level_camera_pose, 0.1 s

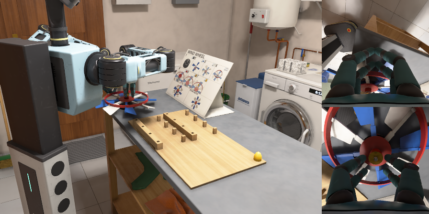R -164 473 1369, 0 100 0, 1 0 100, 38, tips 18 -27 131, 19 27 131, -19 26 131, -19 -27 131. L -288 508 1498, 13 99 -11, 66 0 75, 0, tips 19 5 130, 19 -8 130, -19 -7 130, -19 7 130. Base. Camera 553, 0 37 93, 100 0 0
R459618592500600500501500600038t500500500i500500500m500500500r500500500 L428627624513599489566500575000t500500500i500500500m500500500r500500500 B500500500

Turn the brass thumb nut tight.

R459618594500600500471500596038 Lt500498499i500504499m500504499r500496499
